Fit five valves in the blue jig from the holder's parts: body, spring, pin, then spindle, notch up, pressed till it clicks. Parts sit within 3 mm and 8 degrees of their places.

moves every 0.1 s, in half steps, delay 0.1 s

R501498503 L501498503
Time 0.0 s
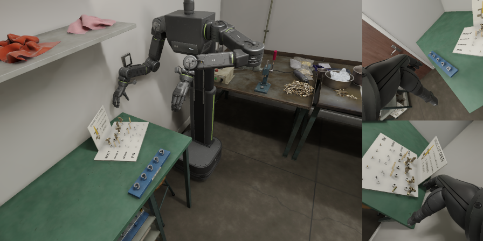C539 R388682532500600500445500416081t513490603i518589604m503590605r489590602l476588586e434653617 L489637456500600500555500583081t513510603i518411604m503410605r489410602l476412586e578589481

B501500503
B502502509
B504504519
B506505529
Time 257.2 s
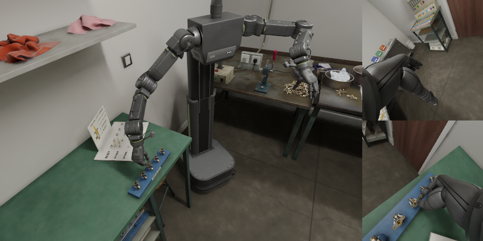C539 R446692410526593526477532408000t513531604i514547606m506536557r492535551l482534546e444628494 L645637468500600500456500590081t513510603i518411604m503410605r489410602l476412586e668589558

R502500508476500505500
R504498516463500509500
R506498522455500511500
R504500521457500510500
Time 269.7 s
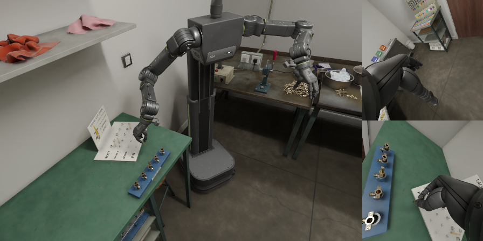C539 R442686436514599506413515454000t513530604i514546605m506536557r492535550l482534546e437628520 L644637469500600500456500590081t513510603i518411604m503410605r489410602l476412586e668589558

R573506408517506478500e479420340
R552518429517506478500e500446375
R530526452515504478500e509468415
R511522476510502483500e508484454
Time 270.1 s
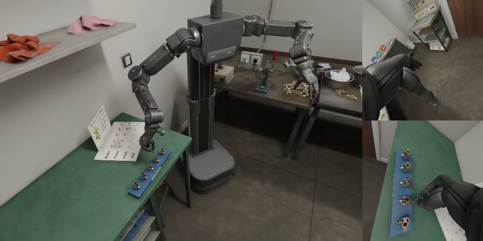C539 R451690425525596515414529458000t513530604i514546605m506536557r492535550l482534546e435619499 L645637468500600500456500590081t513510603i518411604m503410605r489410602l476412586e668589558

hold
hold
R500500500499500497500
Rt501506498
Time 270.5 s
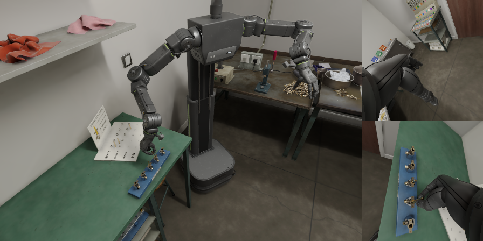C539 R451691424528595516415532459000t513530604i514546605m506536557r492535550l482534546e435618496 L644637468500600500456500590081t513510603i518411604m503410605r489410602l476412586e668589558

hold
hold
R500502504e500496496
R500506504e500492493
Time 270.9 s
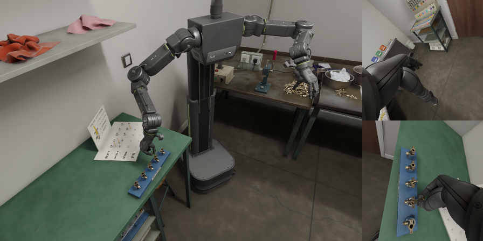C539 R451691424528595516415532459000t513530604i514546605m506536557r492535550l482534546e435618496 L645637468500600500456500590081t513510603i518411604m503410605r489410602l476412586e668589558

R501508503e499490490
R501508503e499490490
R500504500e499490490
R497502501498500503500e498486487
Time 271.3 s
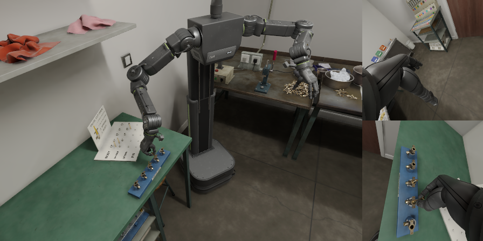C539 R451692424528595516415532459000t513530604i514546605m506536557r492535550l482534546e435616495 L645637468500600500456500590081t513510603i518411604m503410605r489410602l476412586e668589558

R501500503491500516500e496482486
R508498507486500529500e498480483
R515498511481500537500e503486479
R518500513480500539500e507494479
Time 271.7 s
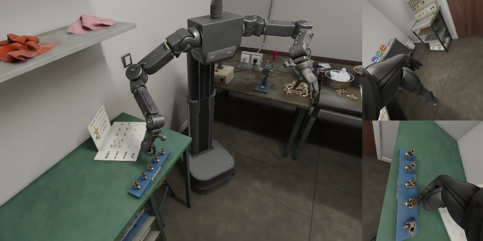C539 R452693424514599509411516457000t513530604i514546605m506536557r492535550l482534546e434613492 L644637468500600500456500590081t513510603i518411604m503410605r489410602l476412586e668589558

R516502509484500532500e510502483
R510508506
R506510506494500510500
R504514505497500505500
